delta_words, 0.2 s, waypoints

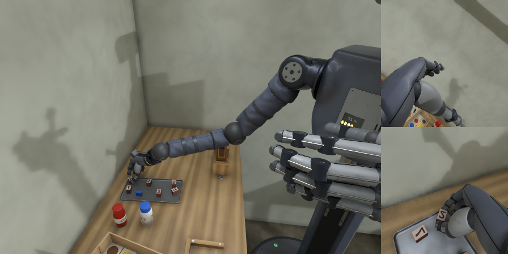R -268 709 748, -38 88 -28, -59 0 81, 11, tips 15 30 125, 15 67 126, 6 43 74, -10 40 66, -21 39 60. L 144 148 226, -59 14 79, 80 21 56, 96, tips 15 12 123, 21 -106 124, 4 -106 125, -13 -107 122, -28 -104 102. Base. Camera 737, 0 51 86, 100 1 0

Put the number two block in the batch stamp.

R right 2 up 19 close 11t501512496i501489497m500500498r500500498l501500497 L right 0 B500500500
